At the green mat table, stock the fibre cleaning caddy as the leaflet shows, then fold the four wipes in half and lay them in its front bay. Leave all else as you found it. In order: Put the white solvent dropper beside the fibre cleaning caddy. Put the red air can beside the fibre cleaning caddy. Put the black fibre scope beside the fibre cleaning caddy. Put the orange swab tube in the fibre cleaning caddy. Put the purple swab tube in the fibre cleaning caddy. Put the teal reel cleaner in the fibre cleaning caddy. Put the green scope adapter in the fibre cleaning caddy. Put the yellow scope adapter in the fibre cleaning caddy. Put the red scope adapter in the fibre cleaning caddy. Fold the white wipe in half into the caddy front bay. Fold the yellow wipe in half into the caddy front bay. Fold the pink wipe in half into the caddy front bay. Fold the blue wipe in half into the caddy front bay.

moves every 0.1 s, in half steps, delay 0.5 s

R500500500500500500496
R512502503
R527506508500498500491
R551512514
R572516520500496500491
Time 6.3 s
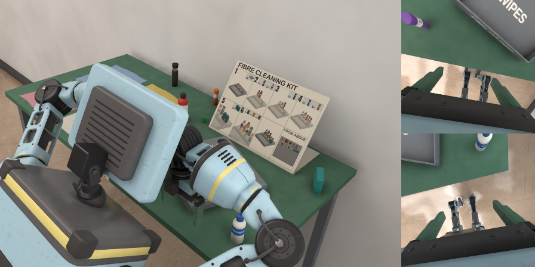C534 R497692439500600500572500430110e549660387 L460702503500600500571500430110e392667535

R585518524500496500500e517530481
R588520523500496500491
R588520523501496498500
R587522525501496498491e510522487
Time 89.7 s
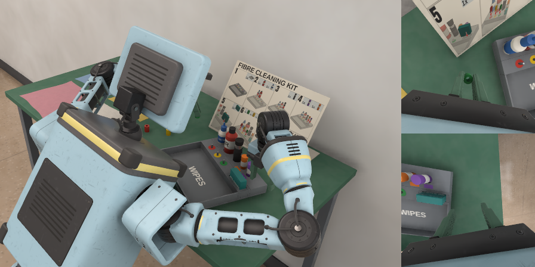C534 R557703483499600500572501430059e568682413 L510712591534594498494500400019e417680605

L510500428500484500500
L514500428500484500500
L519500427498484499500
L523500427498486499500e552474466
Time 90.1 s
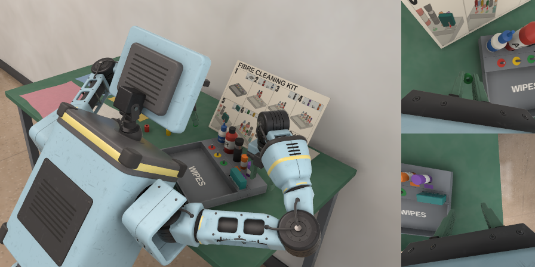C534 R557703483499600500572501431059e568681413 L508711575534594503508500400019e420676604

L529502430500488500500
L531500433500488500500
L531502433500488500500
L534502436500488500500
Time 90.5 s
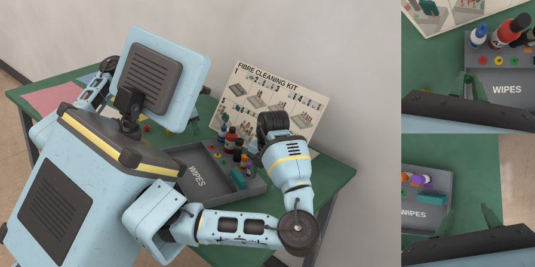C534 R557703483499600500572501431059e568681413 L510711557534594508522500403019e432670598

L546502444500488500500
L556502457498490499500e551492448
R500500500 L559506480
L555508500
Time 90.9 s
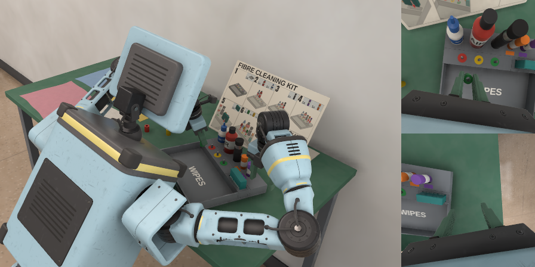C534 R557703483499600500572501430059e568681413 L517711541533594511532500405019e445666588

L536516507
L515520505
L506512501
L500504500
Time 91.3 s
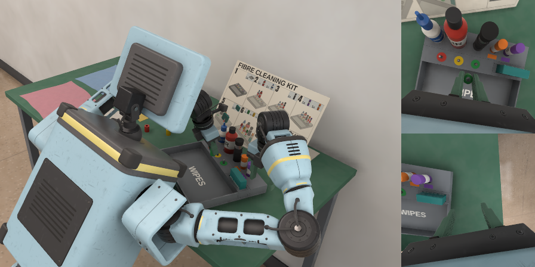C534 R557703483499600500572501430059e568682413 L527712530531594513540500408019e457665577

hold
L500500500
hold
hold
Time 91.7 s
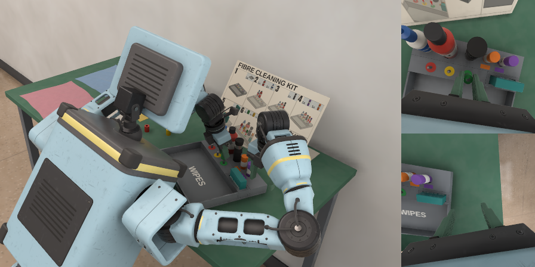C534 R557703483499600500572501430059e568681413 L534715531531594513540499408019e459667576

L500502500
L503506499
L503508499
L500508500
L500508500
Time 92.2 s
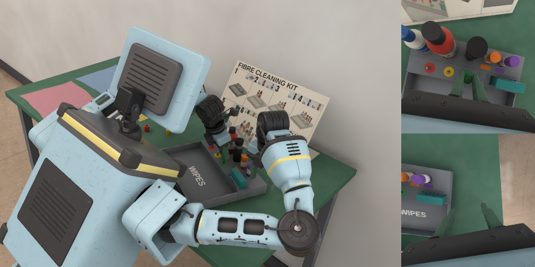C534 R557703483499600500572501431059e568681413 L534716531532594513539499408019e459668576

L500508500
L500508500
L500506500
L500506500
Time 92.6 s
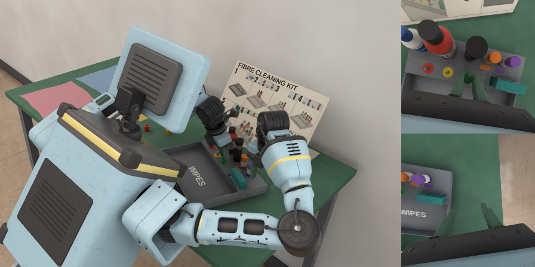C534 R557703483499600500572501430059e568682413 L534717531532594513539499408019e460668576

L500508500
L500508500
L500506500
L500506500
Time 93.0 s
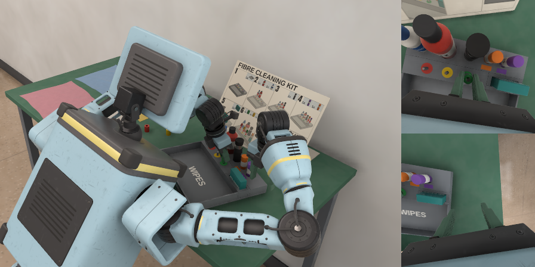C534 R557703483499600500572501430059e568682413 L534719531532594513539499408019e460669576

L500508500
L500508500
L500500500
hold
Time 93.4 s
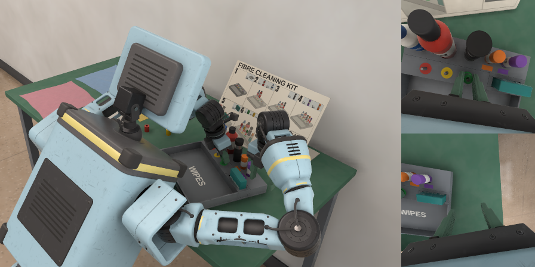C534 R557703483499600500572501430059e568682413 L534720531532594513539499408019e460670577

hold
hold
hold
hold
L500500500502500501511
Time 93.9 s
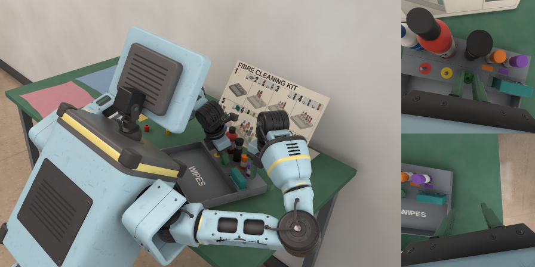C534 R557703483499600500572501430059e568682413 L534720531532594513539499408019e460670577

hold
hold
hold
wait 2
L495484498
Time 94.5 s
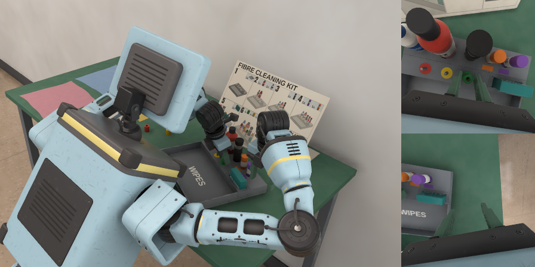C534 R557703483499600500572501430059e568682413 L534720531531594514539500408030e460670576

L484464497
L468448503
L451444513500500500503
L437466534
L427490551500500500504e434494556
L425502557e427498558
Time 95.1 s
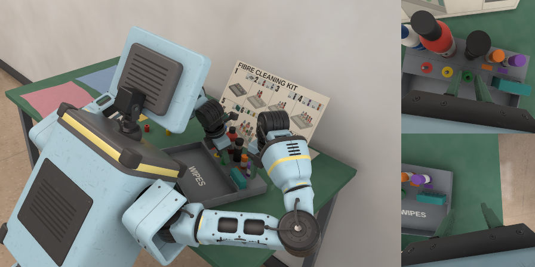C534 R557703483499600500572501430059e568682413 L533717531531594514539500408030e459668577

L423504556
L425504557
L426506559499498502504
L429510563
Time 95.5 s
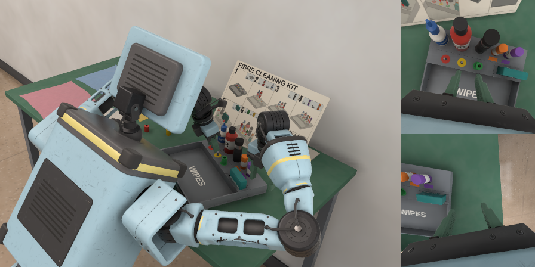C534 R557703483499600500572501430059e568681413 L522709536532594514539500408036e452665582

L432512566e408520541
L437514569e409524534
L443518571e411530529
L450524574e413534523
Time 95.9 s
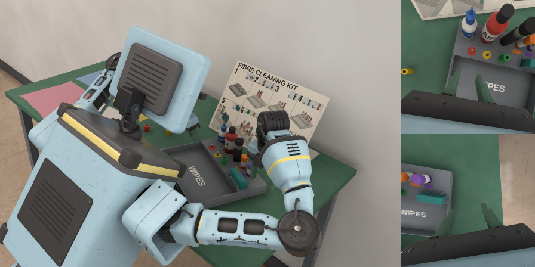C534 R557703483499600500572501430059e568681413 L505709548532594514539500408040e436666594

L454526576500500500503
L458524571
L464522563
L475516548
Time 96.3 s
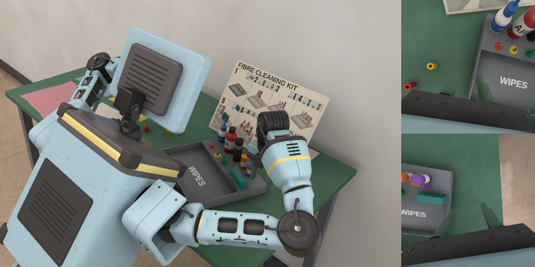C534 R557703483499600500572501430059e568682413 L489713565532594514540500408040e411673605

L484510532
L491504516
hold
hold
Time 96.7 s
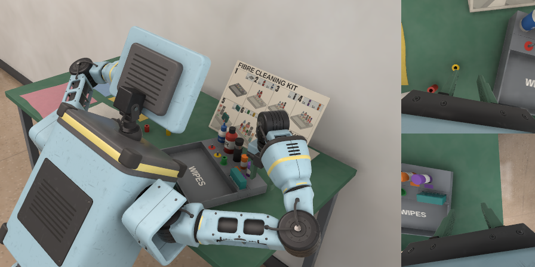C534 R557703483499600500572501431059e568682413 L481718579532594514540500408043e397679607

hold
L504506502499500502497
L505512502499500502496
L507518503
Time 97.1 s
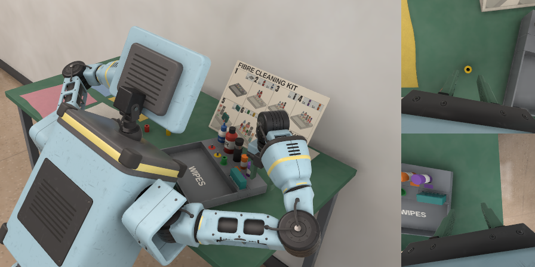C534 R557703483499600500572501430059e568682413 L477720585532594514540500408043e390683607

L509524504500500500497
L511528505
L511528505e504504502
L509524504
L509520504500500500497
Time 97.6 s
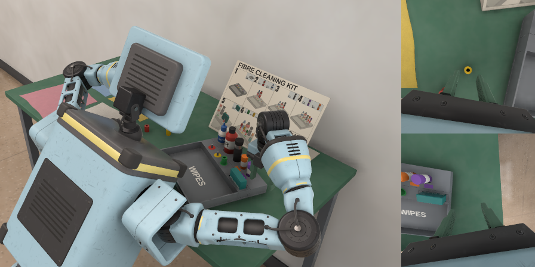C534 R557703483499600500572501430059e568682413 L478721585531594513540500408039e391683607

L505516502
L504510502
L502506501
hold
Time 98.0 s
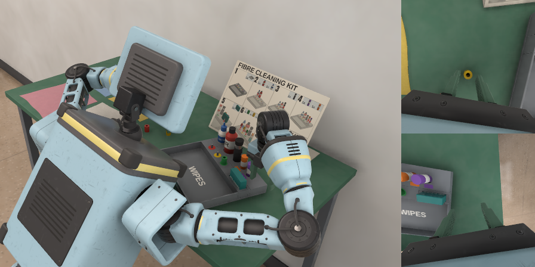C534 R557703483499600500572501431059e568681413 L481727587531594513540500408036e392685608

hold
hold
L500500500500500500467
hold
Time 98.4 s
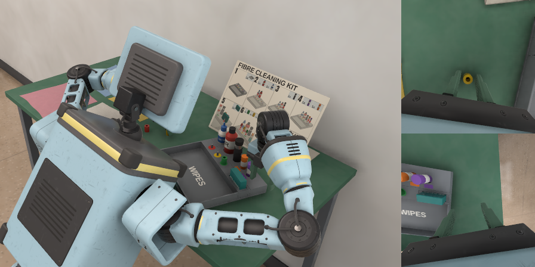C534 R557703483499600500572501431059e568681413 L482730587531594513540500408033e393687608

hold
hold
hold
hold
L498486499
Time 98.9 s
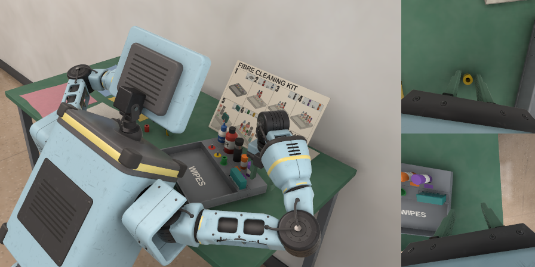C534 R557703483499600500572501430059e568681413 L482731587531594513540500408020e393687608

L499470497
L498450495
L500438491
L508436482
L518444469
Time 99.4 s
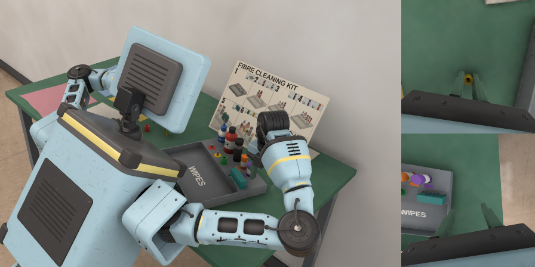C534 R557703483499600500572501430059e568681413 L482730587531594513540500408018e393687608

L531464459e547464492
L543482451
L547492448
L549498447501500498500
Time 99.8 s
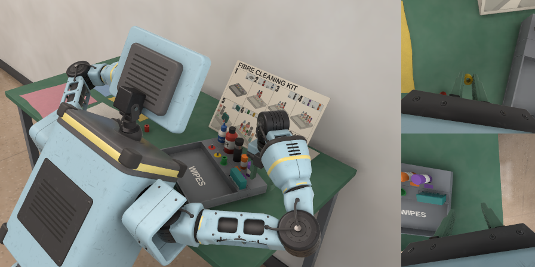C534 R557703483499600500572501430059e568681413 L482719585531594513540500408018e394683608

L548500449
L547500448
L547500447e564482478
L549500447e561480474
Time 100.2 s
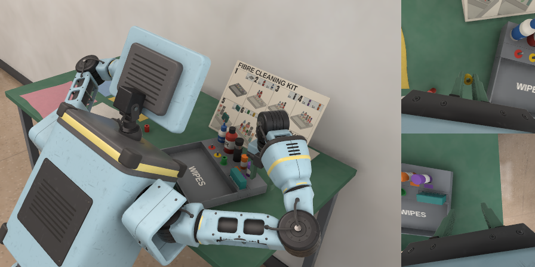C534 R557703483500600500572501430059e568681413 L491712574531594513540500408018e408675605

L549500447
L548502449
L550500450
L553500453
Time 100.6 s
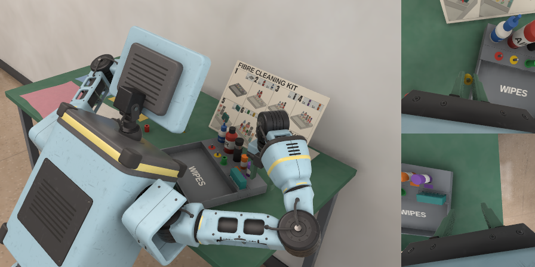C534 R557703483500600500572501430059e568681413 L500712564531594514540500408018e419672603

L557502459
L560504467e552492462
L559506475
L551506483
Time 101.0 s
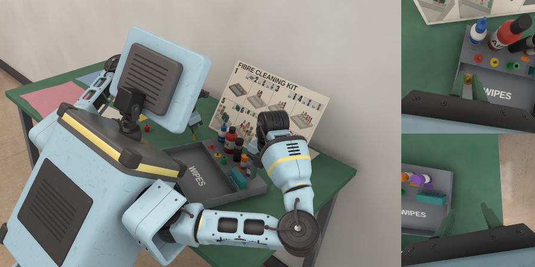C534 R557703483499600500572501430059e568682413 L511712553531594514540500408018e433669597

L533516490
L514518497
L504512500
L500504500
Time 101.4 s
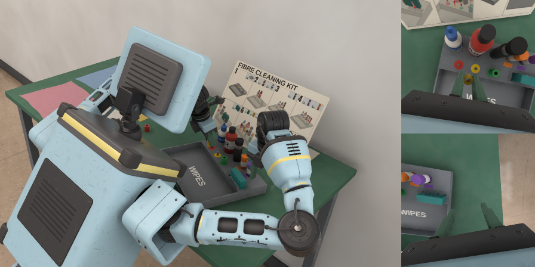C534 R557703483500600500572501430059e568681413 L523712545531594514540500408018e446668588

hold
hold
hold
L500502500
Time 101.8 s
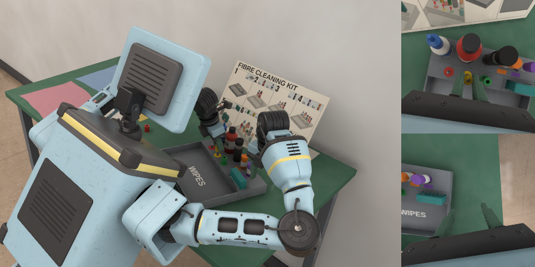C534 R557703483499600500572501431059e568681413 L529716543531594513540500408018e452670584

L500504500
L500506500
L500508500
L500508500
L500508500
L500508500
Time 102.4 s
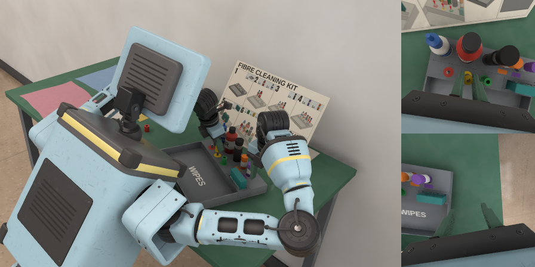C534 R557703483499600500572501430059e568681413 L529716543531594513540500408018e452670584

L500508500
L500508500
L500508500
L500508500
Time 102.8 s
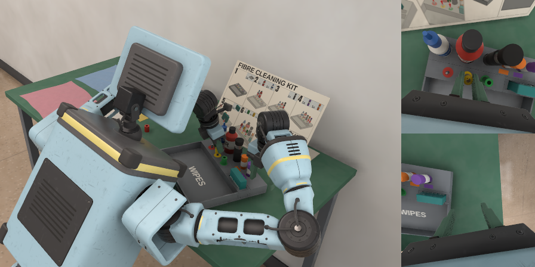C534 R557703483499600500572501430059e568681413 L529718543531594513540500408018e453671585

L500508500
L500508500
L502506501
L502506501
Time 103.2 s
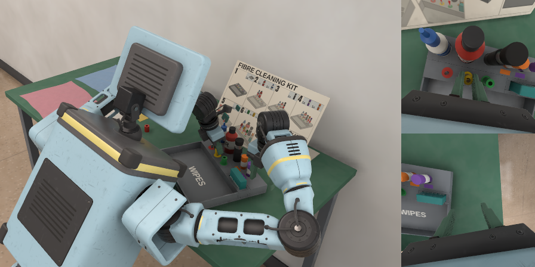C534 R557703483499600500572501430059e568681413 L529720543531594513540500408018e453672585

L500508500
L500500500
hold
hold
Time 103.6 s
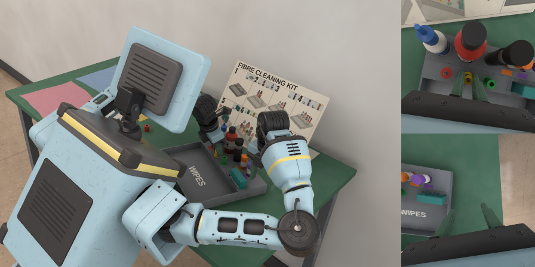C534 R557703483499600500572501430059e568681413 L529721543531594513540500408018e453673585

hold
hold
hold
L500500500500500500512
hold
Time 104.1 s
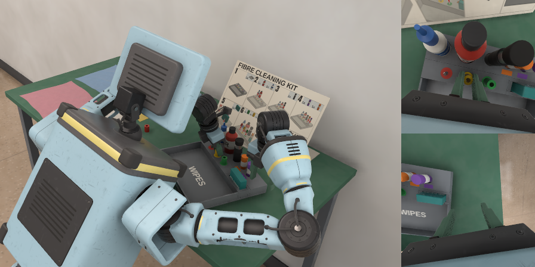C534 R557703483499600500572501430059e568681413 L529721543531594513540500408018e453673585

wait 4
L495484498
L486466496
L470448500
L451444507500498500504
L432462521
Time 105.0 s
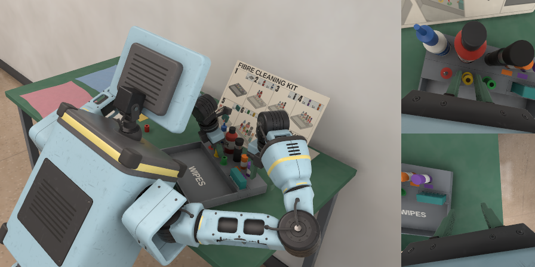C534 R557703483499600500572501430059e568681413 L529721543531594513540500408030e453673585

L422488534500500500505e431492544
L419500541e423500547
L418502543e419506545
L420504544
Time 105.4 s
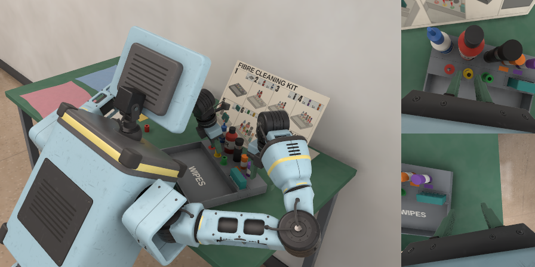C534 R557703483499600500572501430059e568681413 L525713543532594514540500408030e448668587

L421506546499500502503
L424510550
L425512552
L427514553e405522522
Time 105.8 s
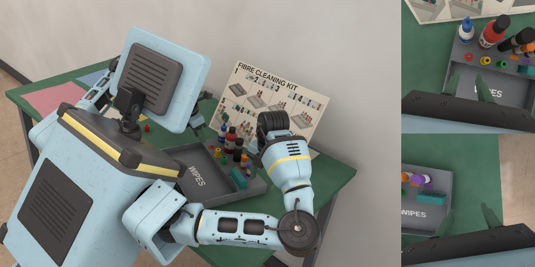C534 R557703483499600500572501431059e568682413 L510710549532594514541499409036e437667594

L428516554e401524516
L432516555e404530510
L430518559502500501503e401532502
L430518559
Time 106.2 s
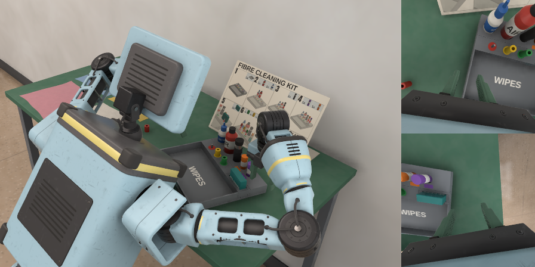C534 R557703483499600500572501430059e568682413 L493711559532594513540499409039e418671603

L431518557
L438516552499500502500
L448514545
L461510535
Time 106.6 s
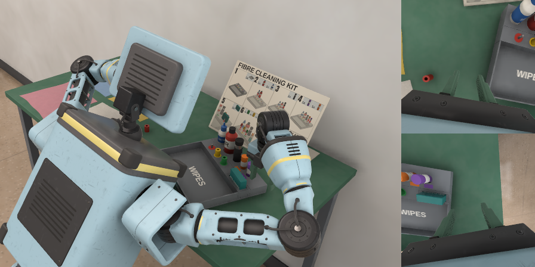C534 R557703483499600500572501430059e568681413 L475714573532594513540499408039e391679607

L472508525
L485504513
hold
hold
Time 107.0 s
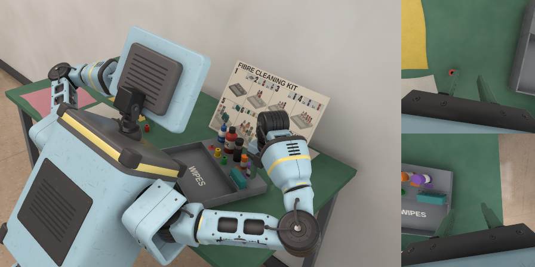C534 R557703483499600500572501431059e568681413 L462718584532594514540500408042e375685604

hold
L502506501
L504512502500500500496
L507520503
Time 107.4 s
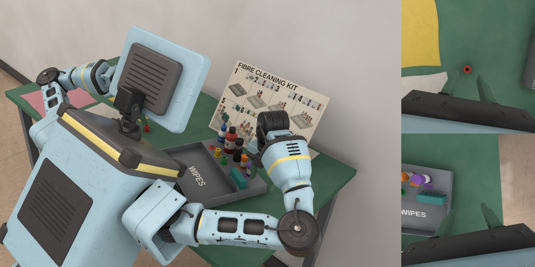C534 R557703483499600500572501430059e568681413 L456720589532594514540500408042e366689602

L511524505500500500497
L511526505
L510526507
L508526506
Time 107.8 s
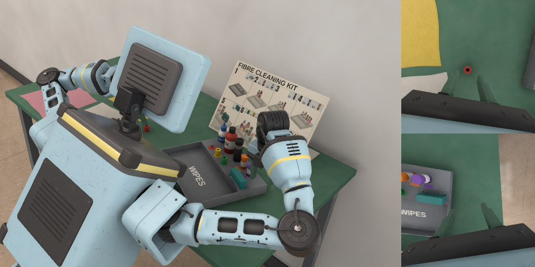C534 R557703483499600500572501430059e568681413 L456721590531594514540500408039e367689602

L508522506500500500497
L507516503
L505510502
hold
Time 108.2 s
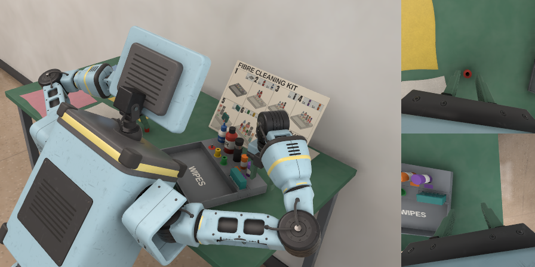C534 R557703483499600500572501430059e568681413 L458726591531594514540500408036e368691602

L500502500
hold
hold
L500500500500500500467
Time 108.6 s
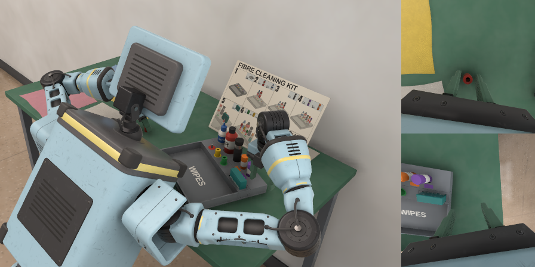C534 R557703483499600500572501430059e568681413 L460730592531594514540500408033e369692603

hold
hold
hold
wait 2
L498486499
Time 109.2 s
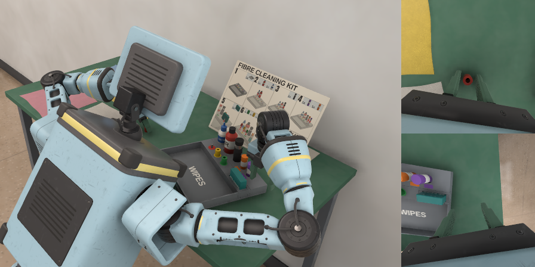C534 R557703483499600500572501431059e568681413 L460730592531594514540500408023e369692603

L497470497e499484497
L498450495e505474498
L501436494
L514436484
L528444475
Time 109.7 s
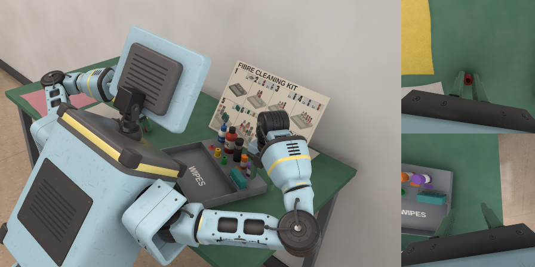C534 R557703483499600500572501430059e568681413 L460730592531594514540500408018e369692603

L544466469
L555484465
L560494463
L560498463e574478506
